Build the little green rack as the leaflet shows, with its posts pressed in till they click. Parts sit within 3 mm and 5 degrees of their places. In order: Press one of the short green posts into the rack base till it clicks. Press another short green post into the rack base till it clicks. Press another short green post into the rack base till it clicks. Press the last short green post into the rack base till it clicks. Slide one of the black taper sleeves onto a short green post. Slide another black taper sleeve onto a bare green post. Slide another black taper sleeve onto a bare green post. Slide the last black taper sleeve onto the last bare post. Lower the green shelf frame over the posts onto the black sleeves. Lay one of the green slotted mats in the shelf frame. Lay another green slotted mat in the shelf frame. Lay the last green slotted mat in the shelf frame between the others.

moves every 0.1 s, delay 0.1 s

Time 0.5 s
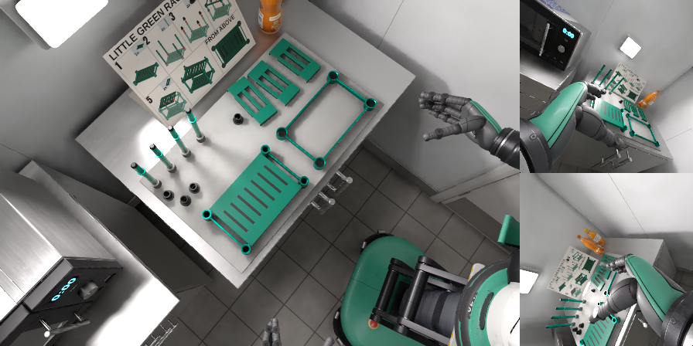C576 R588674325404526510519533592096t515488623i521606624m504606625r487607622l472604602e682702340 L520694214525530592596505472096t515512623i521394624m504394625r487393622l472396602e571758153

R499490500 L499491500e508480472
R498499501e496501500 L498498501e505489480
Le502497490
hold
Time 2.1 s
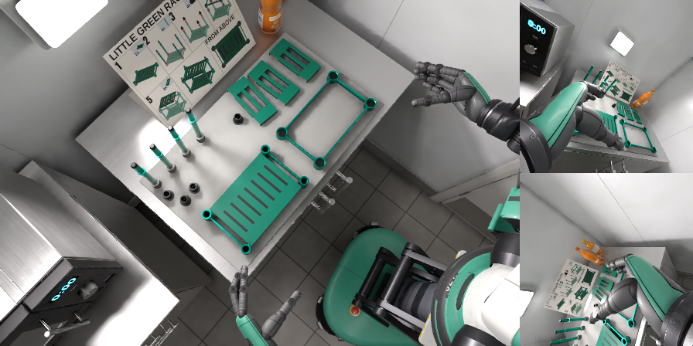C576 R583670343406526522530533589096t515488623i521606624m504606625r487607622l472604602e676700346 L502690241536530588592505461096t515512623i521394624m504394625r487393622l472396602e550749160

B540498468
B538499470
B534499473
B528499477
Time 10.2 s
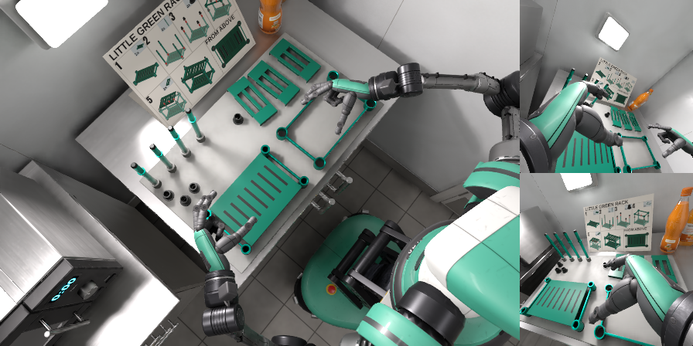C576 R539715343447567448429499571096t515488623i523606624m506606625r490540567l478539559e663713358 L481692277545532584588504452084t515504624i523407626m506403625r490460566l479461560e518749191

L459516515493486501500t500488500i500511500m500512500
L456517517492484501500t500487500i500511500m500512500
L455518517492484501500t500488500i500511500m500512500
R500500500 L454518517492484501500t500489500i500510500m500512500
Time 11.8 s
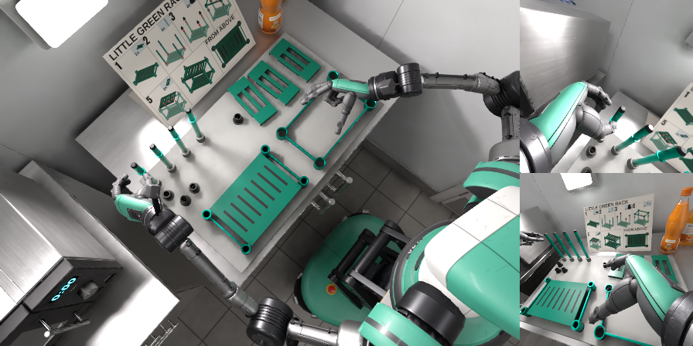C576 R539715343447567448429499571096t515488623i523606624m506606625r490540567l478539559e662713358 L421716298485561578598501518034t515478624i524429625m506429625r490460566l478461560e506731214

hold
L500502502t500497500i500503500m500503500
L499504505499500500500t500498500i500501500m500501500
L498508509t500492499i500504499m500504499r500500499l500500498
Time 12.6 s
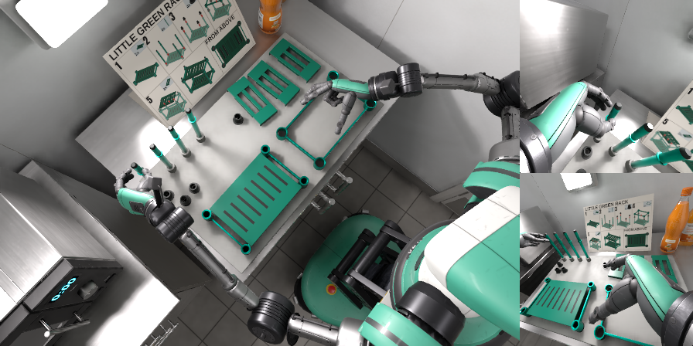C576 R539715343447567448429499571096t515488623i523606624m506606625r490540567l478539559e662713358 L420721303485562577598501518023t515471624i524433625m506433625r490460566l479461559e507731217

L499503504t500498501
L500501502i500505500m500504501
Lt500497500i500505500m500504500
Lt500495500i500505500m500505500
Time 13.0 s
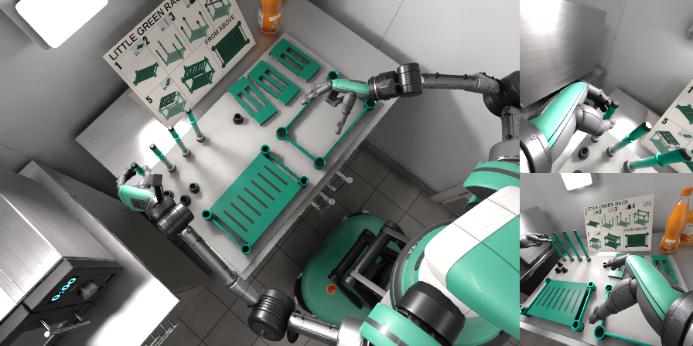C576 R539715343447567448429499571096t515488623i523606624m506606625r490540567l478539559e662713358 L420723305485562577598501518016t515470624i524439625m506437626r490460566l478461560e507731219

Li500505500m500505500
Lt500501500i500501500m500505500
Lt500494498i499504499m500502499r500500499l501500499
L500499500t501486495i499506497m500504497r500500497l501500497
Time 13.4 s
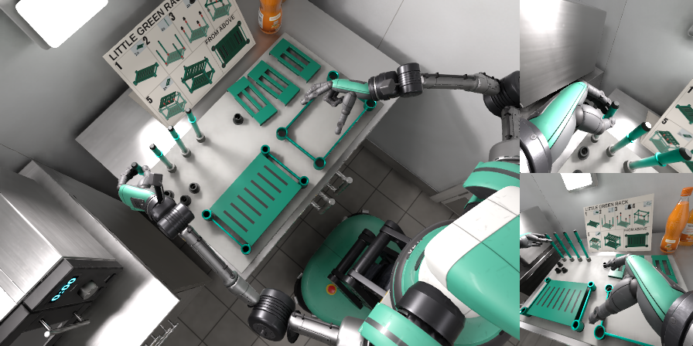C576 R539715343447567448429499571096t515488623i523606624m506606625r490540567l478539559e662713358 L420723305485562577598501518012t515470625i524442626m506442626r490460566l478461560e508731219

L500495500t502480493i498508496m500506496
L500489500t502482494i498508497r500500497l501500497
L500479500m499507497r500500497l501500497
L501472500i499509497r500500497
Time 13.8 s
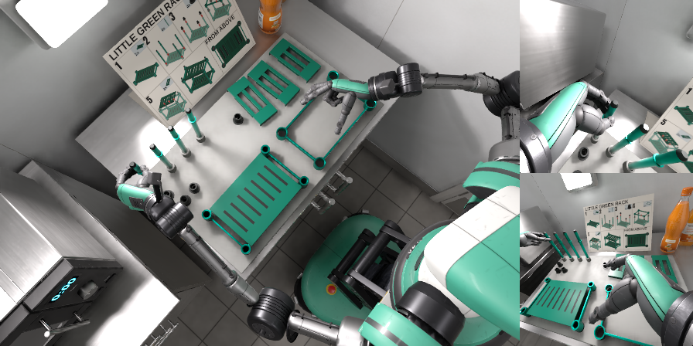C576 R539715343447567448429499571096t515488623i523606624m506606625r490540567l478539559e662713358 L420720305485562577598501518010t515467624i523442625m506441625r490460563l479461556e507730219

L506469501499501500500r500500497l500500498
L513473503499503500500r500500497l500500498
L525481507500505501500
L536490510500507500500t502484495r499499498l500499498
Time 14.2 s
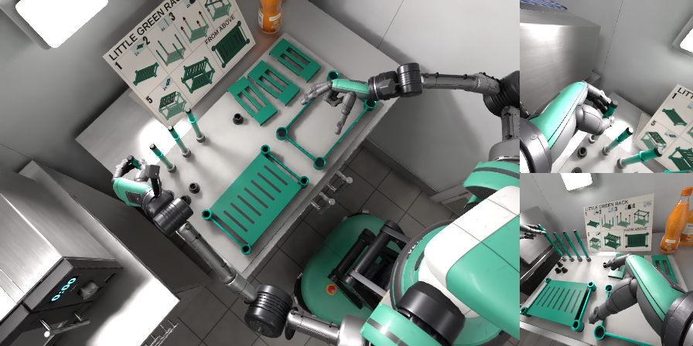C576 R539715343447567448429499571096t515488623i523606624m506606625r490540567l478539559e662713358 L424708306487563577599501516009t515466624i524442625m505441625r491460559l479461553e506725222

L545496513499508500500
L549498514499509500500e504512495
L550500515499510500500r500499499l500499499
L550500514499510500500
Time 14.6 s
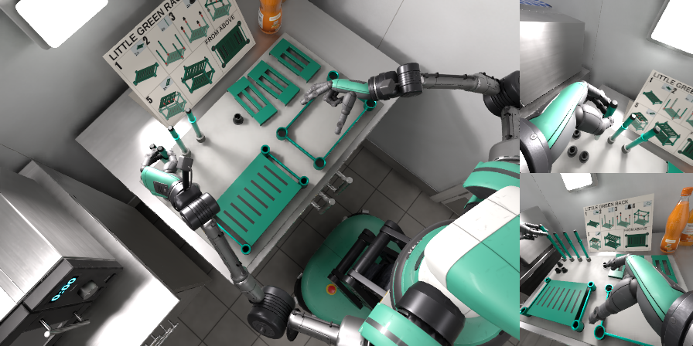C576 R539715343447567448429499571096t515488623i523606624m506606625r490540567l478539559e662713358 L443707312495564577600502504009t515466624i524442625m505441625r490459557l479460552e507730220

L551500515499510500500
L551500515499510500500r500499499l500499499
L551500515499511499500
L550500515499510499500
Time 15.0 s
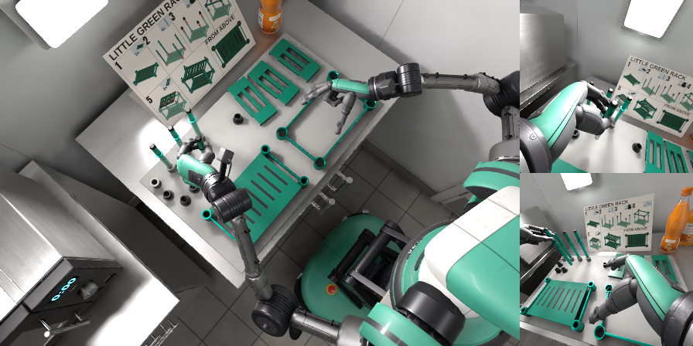C576 R539715343447567448429499571096t515488623i523606624m506606625r490540567l478539559e662713358 L464707319506565576600502490009t515466624i524442625m505441625r490458556l478458551e510735221

L550500515499510500500
L550500515499510500500
L549499514499510500500
L547501514499509500500e505502509
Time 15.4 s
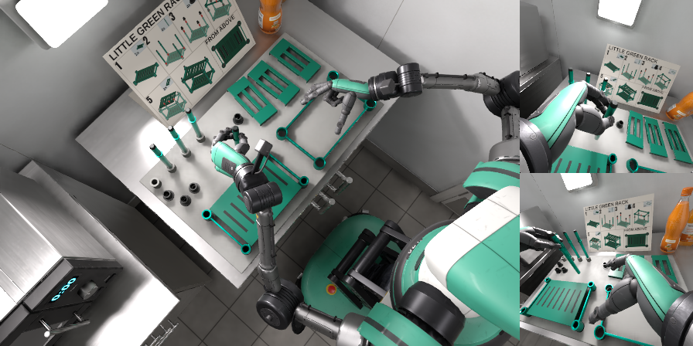C576 R539715343447567448429499571096t515488623i523606624m506606625r490540567l478539559e662713358 L486707326517566574597502476009t515466624i524442625m505441625r490458556l478458551e513738225

L539503512499507500500
L529505508499506500500
L516506504
L506505501
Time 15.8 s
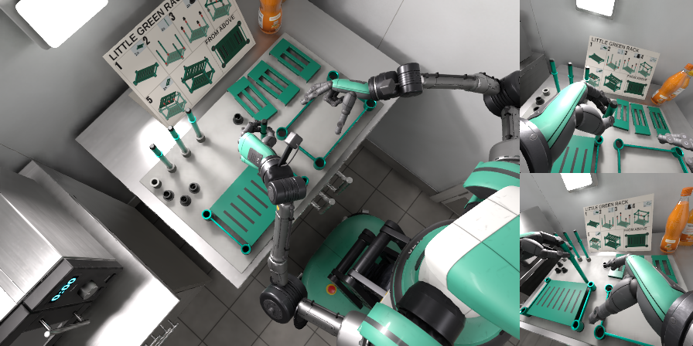C576 R539715343447567448429499571096t515488623i523606624m506606625r490540567l478539559e662713358 L501709330524567571594502467009t515466624i524442625m505441625r490458556l478458551e515739228

L501503500
hold
hold
L500501501501501499500
L499502502
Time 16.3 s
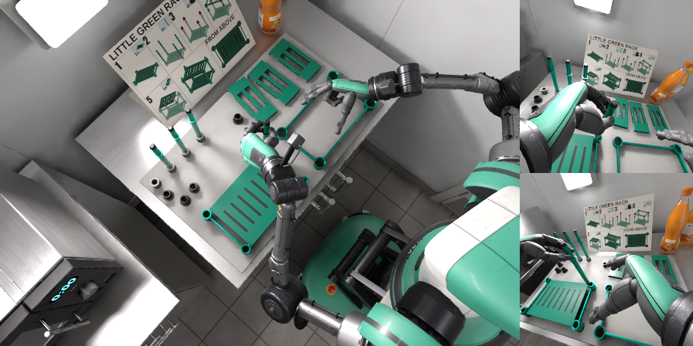C576 R539715343447567448429499571096t515488623i523606624m506606625r490540567l478539559e662713358 L502710330524567571594501467009t515466624i524442625m505441625r490458556l478458551e516740228

L499504503501500499500
L500506503
L501510502
L500513500
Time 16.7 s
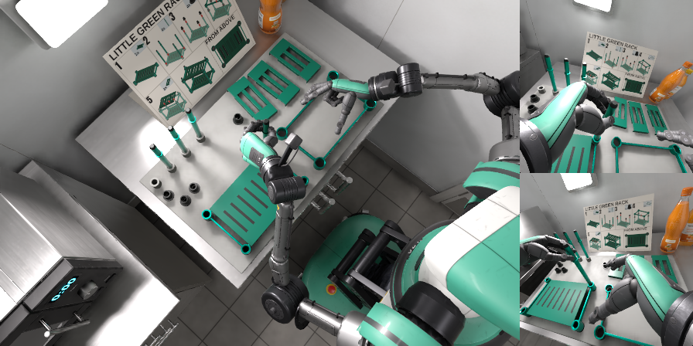C576 R539715343447567448429499571096t515488623i523606624m506606625r490540567l478539559e662713358 L501712332525565571594501466009t515466624i524442625m505441625r490458556l478458551e517741227

L500516500
L500520500
L500523500
L500523499
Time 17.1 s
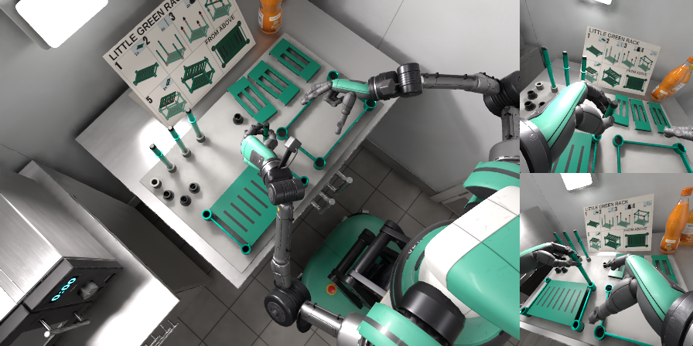C576 R539715343447567448429499571096t515488623i523606624m506606625r490540567l478539559e662713358 L501719332525565571594501466009t515466624i524442625m505441625r490458556l478458551e518745225

L500520499
L500522501
L499522502
L499522502
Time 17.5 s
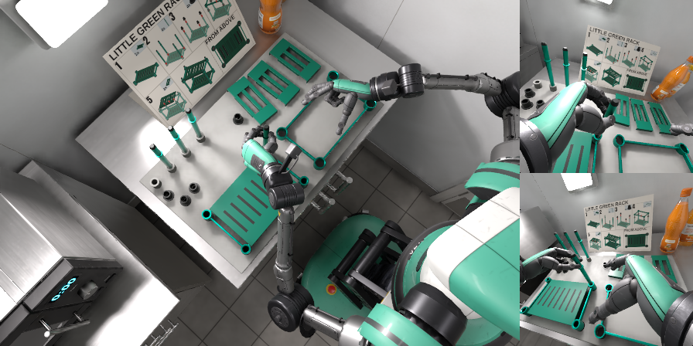C576 R540715343447567448429499571096t515488623i523606624m506606625r490540567l478539559e663713358 L502722332524563573594504466009t518465624i525442625m506441624r490458556l478458551e520748222

hold
hold
L499519502t499488496i498507498m499505499r500499500
L499516502t500496499i499502499m500502500
L499511501t500501500i500499500m500499500r500501500
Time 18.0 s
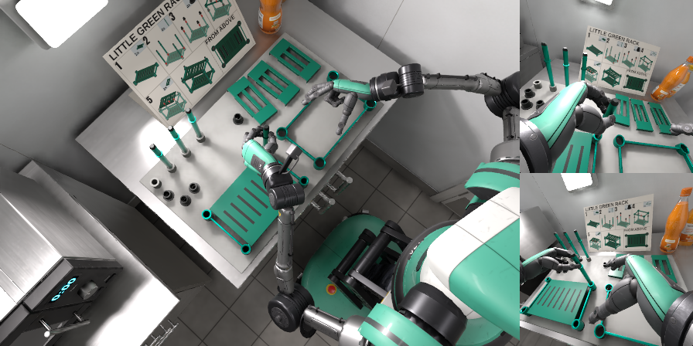C576 R540715343447567448429499571096t515488623i523606624m506606625r490540567l478539559e663713358 L502722332524564573594504466009t518465624i525441626m507441623r490458556l478458551e520748222

L498504500t500502500i500499500r500501500
L496496496i500499500m499498501
L493487490499499499500t500502500i500498500m499497501e493492497
L485482484500496500500t499505500i500493500m500494501r500500501l500501501e491491494
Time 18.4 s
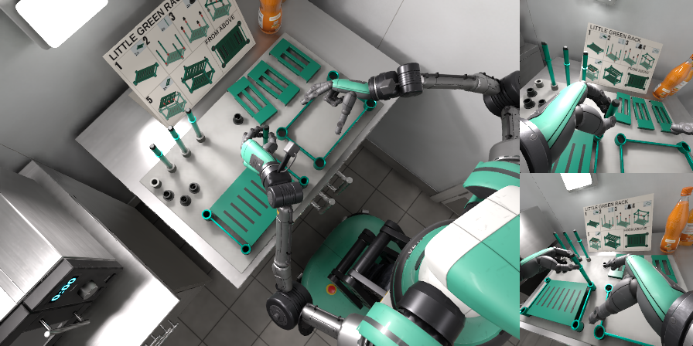C576 R539715343447567448429499571096t515488623i523606624m506606625r490540567l478539559e662713358 L501722331525565571594501466014t518469624i525439626m507440623r490458556l478458551e519747223

L475483482501493500500t498510500i500489500m500490501r500501504l501503503e491492493
L463491484501490500500t498508500m500492501l500501504
L453497487501487500500t498504500i499496500r500501507l500501503
L448500488501484500500m500498501l500501505
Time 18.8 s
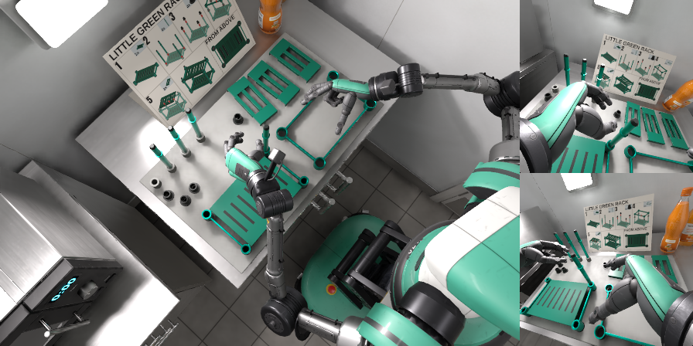C576 R539715343447567448429499571096t515488623i523606624m506606625r490540567l478539559e662713358 L488716324517564575597501477033t516477624i525429626m507430624r490459560l478460554e516744220

L447501488501483500500l501501504
L447501487501483500500r500500502l501500504
L447502488501483500500r500500502
L447501489501483500500e494490502
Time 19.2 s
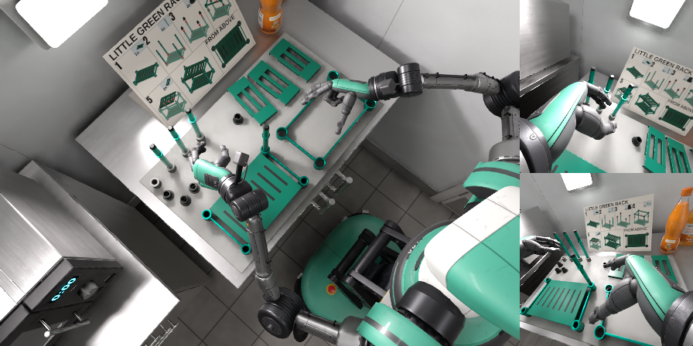C576 R539715343447567448429499571096t515488623i523606624m506606625r490540567l478539559e662713358 L465716318499563577600501501034t515477624i524429626m507428625r490460565l479461559e514742219

L447501489501483500500e494488504
L449501489501483501500e495488506
L453502490501484501500e496489508
L465501493501488500500
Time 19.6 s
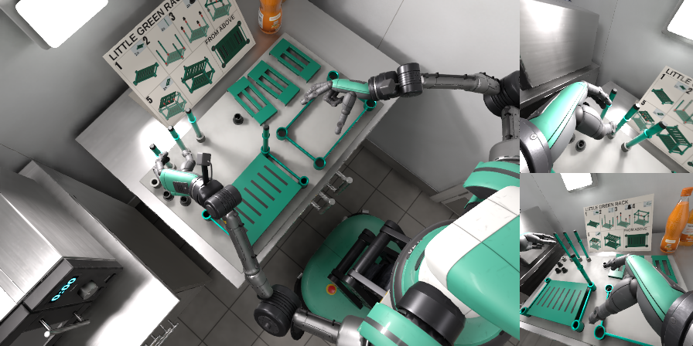C576 R539715343447567448429499571096t515488623i523606624m506606625r490540567l478539559e663713358 L442717313480562576597501525033t515477624i524429626m507428625r490460566l479461560e511737221

L477500495501492500500
L489500498
hold
hold
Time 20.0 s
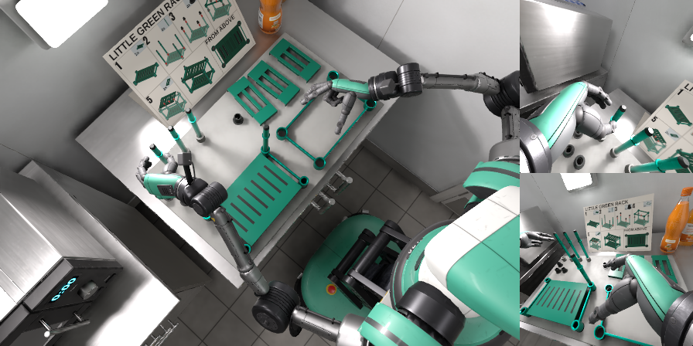C576 R539715343447567448429499571096t515488623i523606624m506606625r490540567l478539559e662713358 L433717311473561574594501534033t515477624i524429626m507428625r490460566l479461560e510734223

hold
hold
L500502503t500498500i500504500m500503500
L499504505499499500500i500502500m500501500
L497507508t500493499i500505499m499504499r500500499l500500499
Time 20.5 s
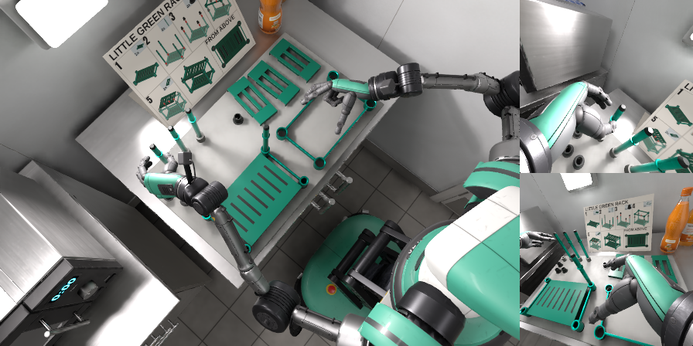C576 R539715343447567448429499571096t515488623i523606624m506606625r490540567l478539559e662713358 L433718312473561574594501534031t516476624i524431626m507430625r490460566l479461560e510734223

L496509510499499500500t499497500i500502500m500503500r499500500l500501500
L496509511t500496499i500504499m500503499r500500499l500500499
L497508510t500501500i500502500m500501500r500500501l500500501
L498506507t500498500i500505500m500504500
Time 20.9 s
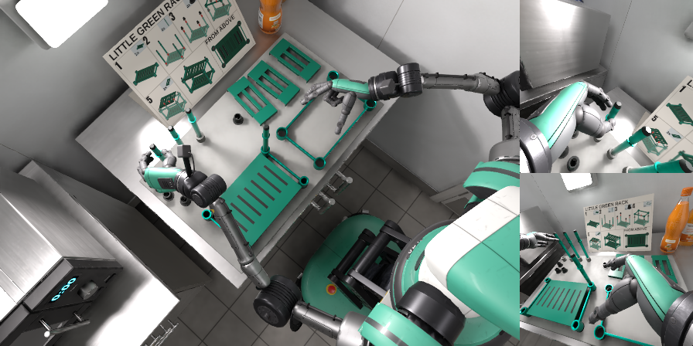C576 R539715343447567448429499571096t515488623i523606624m506606625r490540567l478539559e662713358 L432721316472562573594502535022t515472624i524435625m506433625r490460565l479461559e511733227

L499503505t500498501
L499501502i500505500m500504501
Lt500497500i500505500m500504500
Lt500496500i500505500m500505500
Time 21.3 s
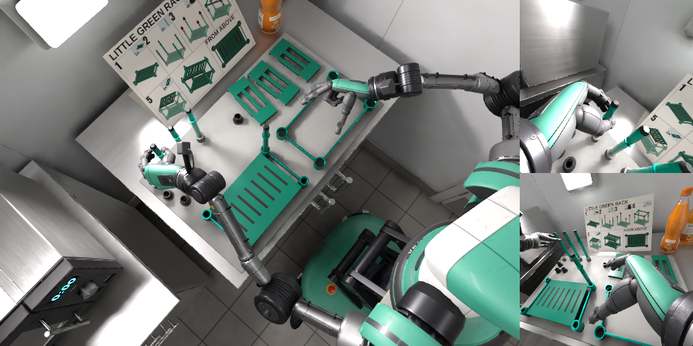C576 R539715343447567448429499571096t515488623i523606624m506606625r490540567l478539559e662713358 L431723318472562573594502535016t515470624i524440625m506437625r490460567l479461560e512733228

Lt500496500i500505500m500505500
Lt500501500i500500499m500505500
Lm500503500
Lt500491498i499505499m500502499r500500499l500500499
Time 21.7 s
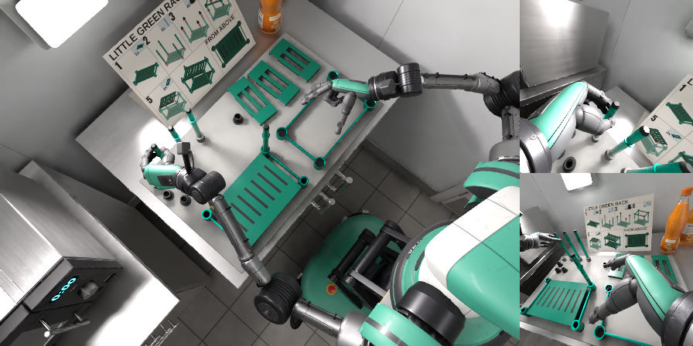C576 R539715343447567448429499571096t515488623i523606624m506606625r490540567l478539559e662713358 L431723317472562573594502535013t515470625i524442625m507443626r490460567l479461560e511733228

Lt501483495i498508498m499504497r500500497l501500497
L501497500t502479493i498510497m499506496
L501492500t502482494i498511496m499507496r500500497l501499497
L500483500r500500497l501500497
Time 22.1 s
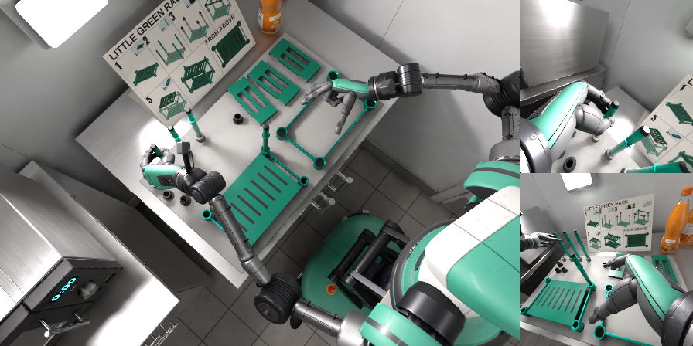C576 R539715343447567448429499571096t515488623i523606624m506606625r490540567l478539559e662713358 L431722317472562573594502535009t515467624i524443626m506443625r490460564l479461557e511733228

L500473500r500500497l500500498
L503468496500501500500r500500497l500500498
L508470490499502500500
L516478479499503500500r500499497l500499498e494502484
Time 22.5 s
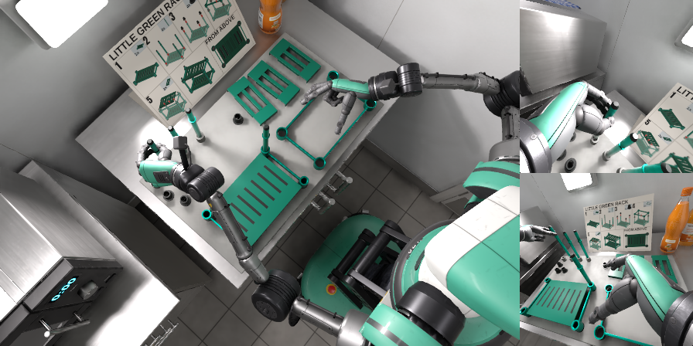C576 R539715343447567448429499571096t515488623i523606624m506606625r490540567l478539559e662713358 L432711317472563573594501534009t514467624i524443626m506443624r490460560l479461554e510728230

L524487468499504500500e495513472
L530496459498506500500e498521464
L534499455498507500500i497511496m500506498r499499498l500499498e501522461
L535500454498507499500e503520459
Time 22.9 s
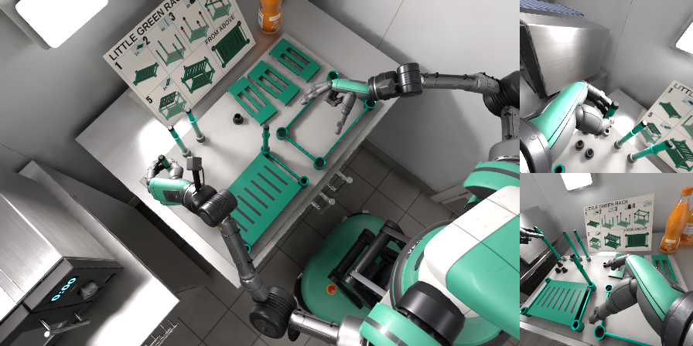C576 R539715343447567448429499571096t515488623i523606624m506606625r490540567l478539559e662713358 L443707303477564573596502528009t514467624i524443626m506443624r490459558l479460553e509733220

L535500455498506499500e505517460
L532502460498506499500t503483495r500498499l500499499e507515464
L526505467499505500500e508513469
L517507478499504500500
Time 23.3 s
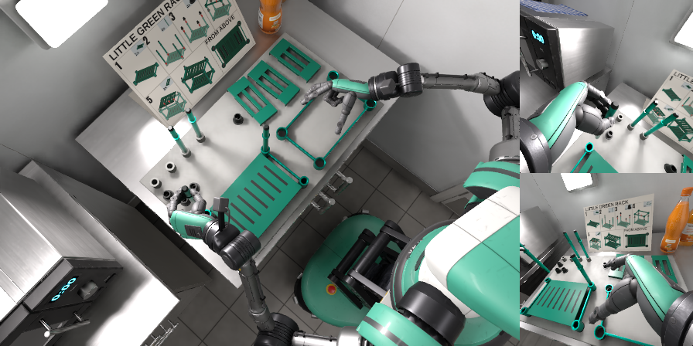C576 R539715343447567448429499571096t515488623i523606624m506606625r490540567l478539559e663713358 L457707286483565574598502520009t514467624i524443626m506443625r490458556l478458551e511740204

L509508489
L503506496
hold
hold
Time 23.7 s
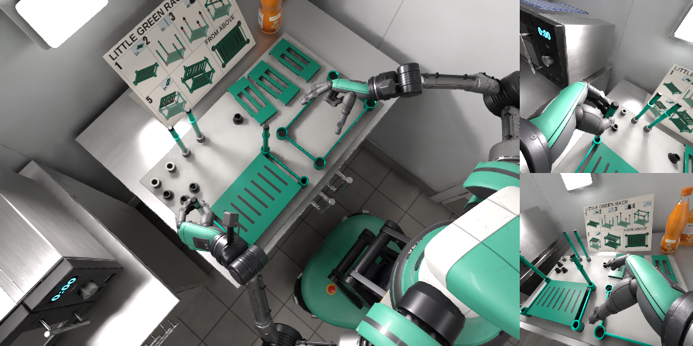C576 R539715343447567448429499571096t515488623i523606624m506606625r490540567l478539559e662713358 L460710281485566574598502518009t514467624i524443626m506443625r490457556l478458551e513744197

hold
hold
L500500500500500498500
L500501500500500497500
L499503500501500497500t504483494i497512495
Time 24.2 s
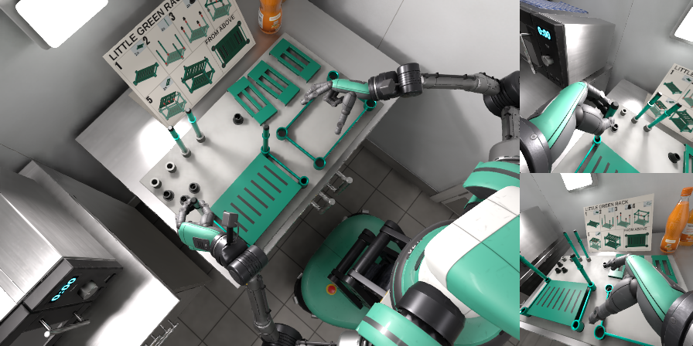C576 R539715343447567448429499571096t515488623i523606624m506606625r490540567l478539559e662713358 L460710281486566574598501518009t514467624i524443626m506443625r490457556l478458551e513744198

L499506500501500498500
L499509500
L500512499500500499500
L500518500
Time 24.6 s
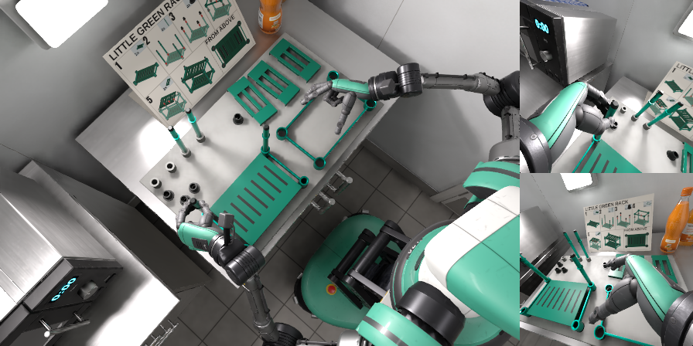C576 R539715343447567448429499571096t515488623i523606624m506606625r490540567l478539559e662713358 L460712281488565575598498518009t515467624i523443626m506443625r490457556l478458551e514745197

L500526501
L499535502t500483494i499510496m500506497
L499542504
L498546507
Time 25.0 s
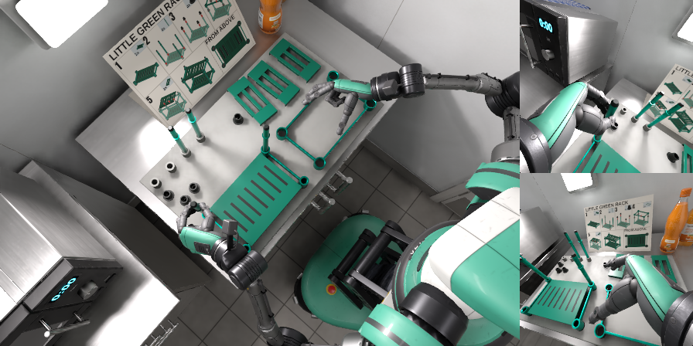C576 R540715343447567448429498571096t515488623i523606624m506606625r490540567l478539559e662713358 L461714279485563577598501518009t518467624i523443626m507443623r490457556l478458551e517747195

L494503503499500499500
hold
hold
hold
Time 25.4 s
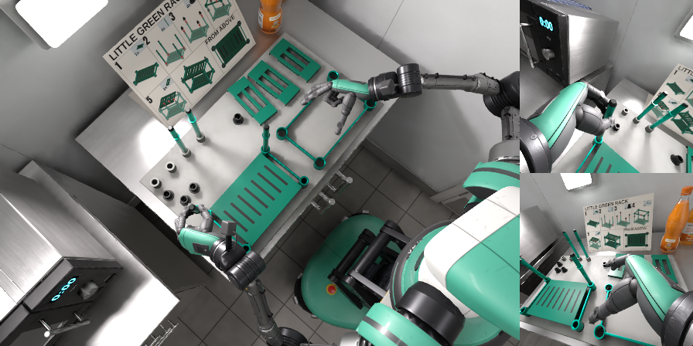C576 R538716344447567448429499571096t515488623i523606624m506606625r490540567l478539559e663714358 L459715280485563576598501519008t515468624i524445625m507444622r490457556l478458550e517748195

hold
L501498500
L500500503500500500500
L501499505499500501500
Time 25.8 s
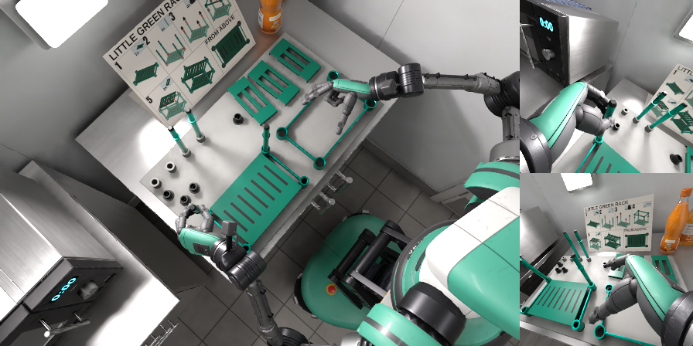C576 R539715343447567448429499571096t515488623i523606624m506606625r490540567l478539559e663713358 L460715279485563576598501518008t515468624i524445625m507443623r490457556l478458550e517748195

L503498505497500502500
L504499504497500502500t504482494i498508497m499507498
L503501503498500501500
L502504503499500501500
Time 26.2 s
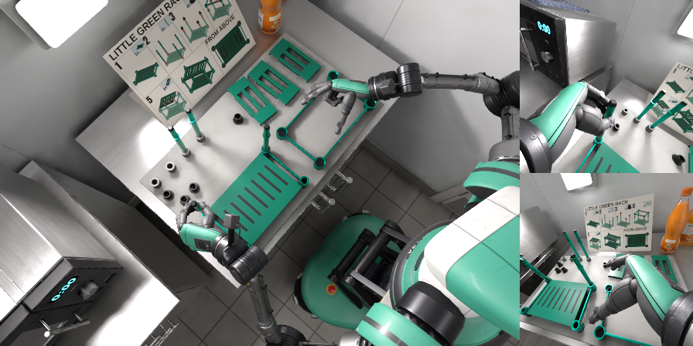C576 R539715343447567448429499571096t515488623i523606624m506606625r490540567l478539559e662713358 L460715281484565574598504518008t515468624i524445625m507443623r490457556l478458550e516747196

L501505502
L501506501
L501506500
L500506500
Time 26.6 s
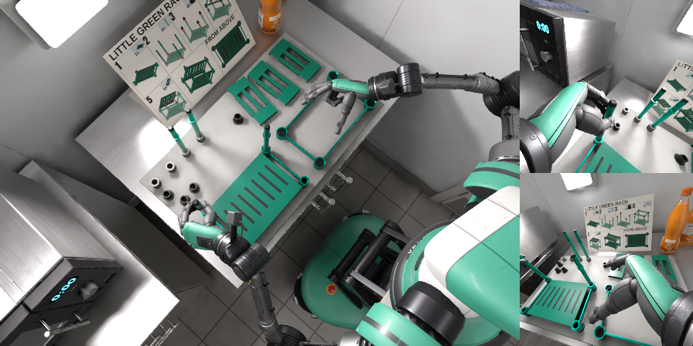C576 R539715343447567448429499571096t515488623i523606624m506606625r490540567l478539559e662713358 L460717282483566573598505518008t515468624i524445625m506444623r490457556l478458550e517748196

L500505500
L500505500
L501505500m499508497
L501506500
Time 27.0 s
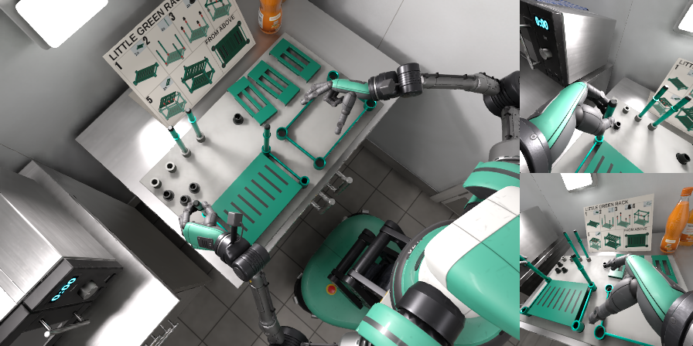C576 R539715343447567448429499571096t515488623i523606624m506606625r490540567l478539559e662713358 L460719282483566573598505518008t515468624i524445625m506444623r490457556l478458550e518749195

L500505500
L500503500
hold
hold
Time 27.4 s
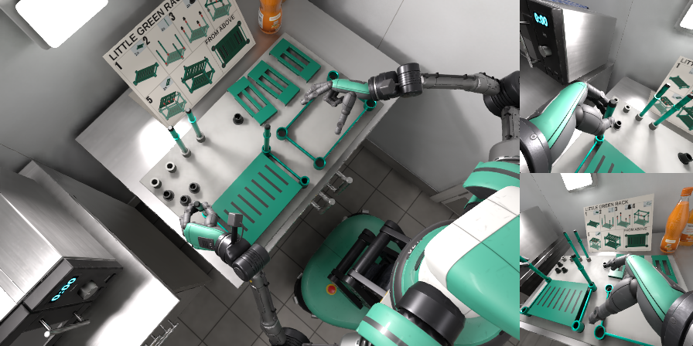C576 R539715343447567448429499571096t515488623i523606624m506606625r490540567l478539559e662713358 L460721282483566573598505518008t515468624i524446625m506444622r490457556l478458550e519750194

L500500500500500499500
L500501501499500499500
L499503503498500499500
L499508503498500499500t505482495m500509497e499498498
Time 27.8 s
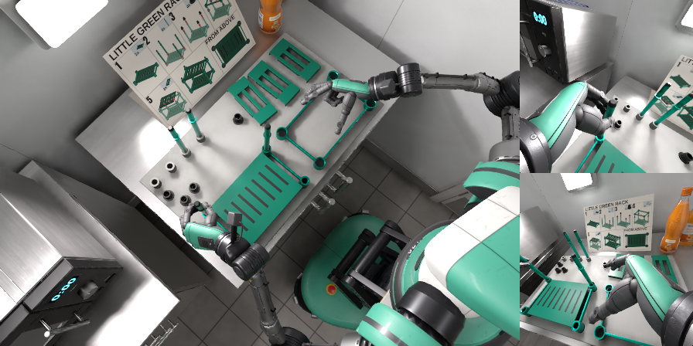C576 R539715343447567448429499571096t515488623i523606624m506606625r490540567l478539559e662713358 L460722282483567572598505518008t515468624i524446625m506444622r490457556l478458550e519750194

L499514502
L500517501
L499520502498500498500t501481494m499505500
L499520503
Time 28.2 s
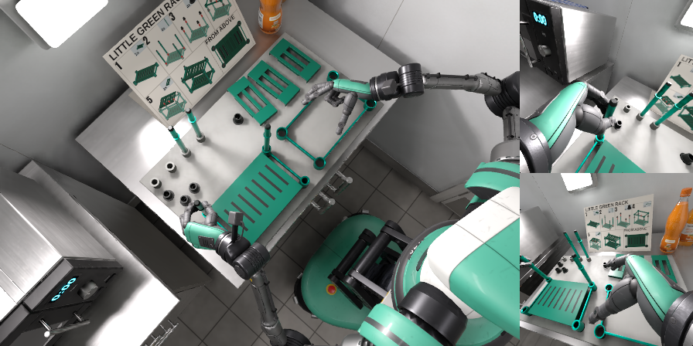C576 R540715343447567448429499571096t515488623i523606624m506606625r490540567l478539559e663713358 L460722282482567572598506519008t516468625i524445625m507444622r490457556l478458550e519749193

hold
hold
L498518502t500486496i498506498m499505500
L498515502t500495499i499502499m500502500
L498510502t500501500i500499500m500499500
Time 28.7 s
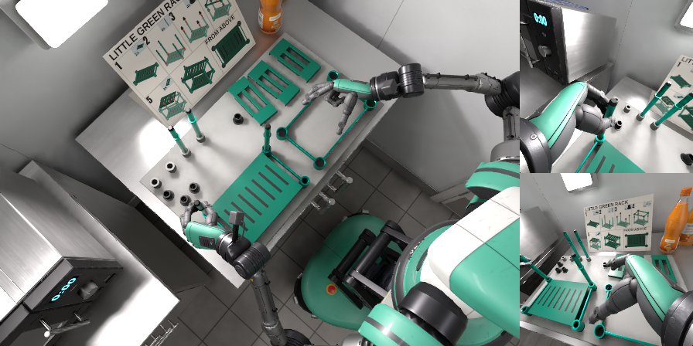C576 R540715343447567448429499571096t515488623i523606624m506606625r490540567l478539559e663713358 L460722283482567572598507519008t516468625i524445625m507443622r490457556l478458550e519749193

L499504501t500501500
R498500500 L500495496t500502500i500498500m500498501
L501484491t500502500i500498500m500497501
L502470487t500505499i500493499m500493501r500501501l500501501
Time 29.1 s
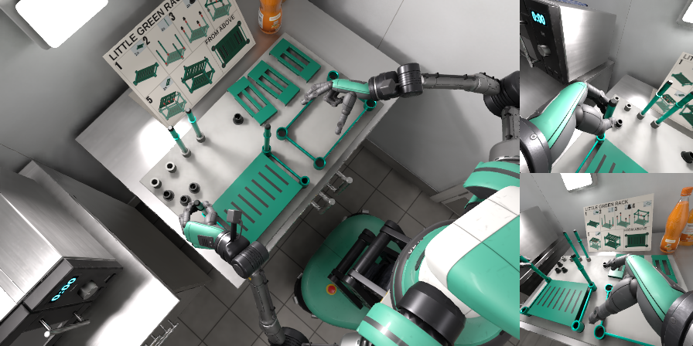C576 R539715343447567448429499571096t515488623i523606624m506606625r490540567l478539559e663713358 L460722282484569571598504518012t516470625i524443625m507442622r490457556l478458550e518749194

L503462489501499500500t500509499i501485499m500487502r500501502l501503503
L500461500501498500500t499507500i500487500m499490503r500502506l500501504
L495467515502497500500t499503500i499493501r500501504l501502504
L488479532502496500500l501501505
